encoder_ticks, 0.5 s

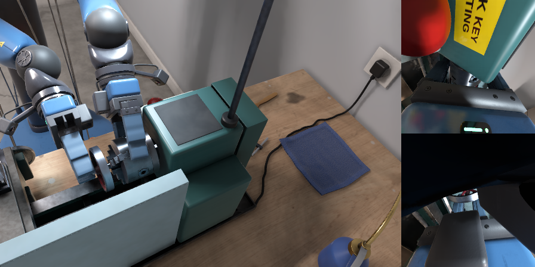R joints -24 23 70 -54 -28 -33, 744 -8 197, 97 2 -25, 25 0 97, 22. L joints -12 23 81 -3 -49 -81, 744 77 199, 82 -14 -56, 57 0 82, 81. Torso joints 819. Camera 1053 -46 682, -48 41 -78, 50 85 14
1770,2305,2839,1437,1726,1668,22,1906,2313,2974,2017,1492,1126,81,819

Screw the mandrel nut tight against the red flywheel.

1769,2302,2828,1365,1746,1735,0,1906,2314,2973,2017,1491,1121,72,818
